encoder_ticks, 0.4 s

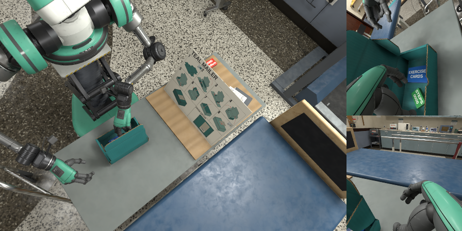R joints 1 68 3 114 79 -40 32, 520 -284 169, 15 57 -81, 99 -8 13, 49, tips 15 15 124, 24 79 126, 7 79 126, -10 40 66, -21 40 59. L joints 43 21 -55 116 28 -80 5, 442 -46 98, 17 12 -98, -54 84 1, 57, tips 15 -10 125, 24 -83 126, 6 -82 125, -10 -40 66, -21 -40 59. Torso joints 240. Base. Camera 786 -187 1141, -21 32 -92, 64 76 12
2061,2827,2080,3349,2944,1590,2413,49,15,15,124,24,79,126,7,79,126,-10,40,66,-21,40,59,2538,2288,1420,3366,2370,1141,2103,57,15,-10,125,24,-83,126,6,-82,125,-10,-40,66,-21,-40,59,240,0,0,2048

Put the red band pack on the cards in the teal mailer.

2099,2822,2043,3332,2942,1586,2411,49,15,15,124,24,79,125,7,79,126,-10,40,66,-22,40,59,2540,2285,1422,3350,2377,1149,2096,58,15,-10,125,24,-82,126,6,-83,125,-10,-40,66,-21,-40,59,240,-54,0,2048
